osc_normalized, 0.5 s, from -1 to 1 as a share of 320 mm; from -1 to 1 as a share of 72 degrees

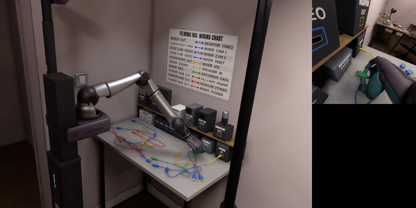R 622 -357 26, 39 1 -92, 4 -100 1, 3, tips 18 33 107, 18 60 108, 7 44 63, -10 42 57, -21 38 54. Base. Camera -594 -1186 858, 66 67 -34, 72 -69 5

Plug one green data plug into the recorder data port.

[0.004, 0.004, -0.003, 0.000, 0.000, 0.000, 1.00, 0.000, 0.000, 0.000, 0.000, 0.000, 0.000, 0.000, 0.000, 0.000, 0.000, 0.000, 0.000, 0.000, 0.000, 0.000, 0.000, 0.000, 0.000]
